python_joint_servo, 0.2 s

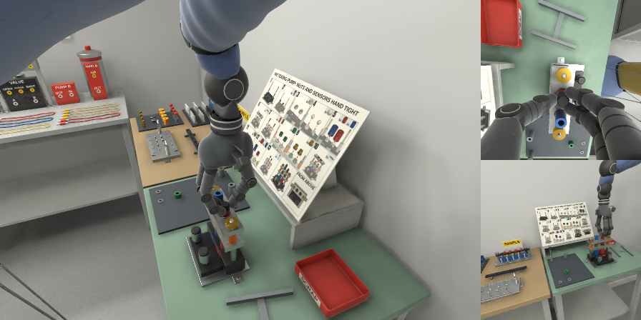R joints 130 53 -132 129 -69 16 0, 581 -321 1031, -4 2 -100, -94 34 5, 11, tips 0 -17 177, 15 17 178, -15 16 178. Torso joints 705. Camera 284 -696 1435, 57 63 -53, 73 -68 -2
arm.servo_j([2.277, 0.917, -2.303, 2.246, -1.203, 0.275, -0.001])
arm.gripper.move(0.011)
arm.move_thumb(0.000, -0.017, 0.177)
arm.move_index(0.015, 0.017, 0.178)
arm.move_middle(-0.015, 0.016, 0.178)
torso.move(0.705)

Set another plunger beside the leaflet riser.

arm.servo_j([2.292, 0.919, -2.295, 2.248, -1.215, 0.292, 0.000])
arm.gripper.move(0.000)
arm.move_thumb(0.000, -0.010, 0.174)
arm.move_index(0.015, 0.011, 0.177)
arm.move_middle(-0.015, 0.011, 0.176)
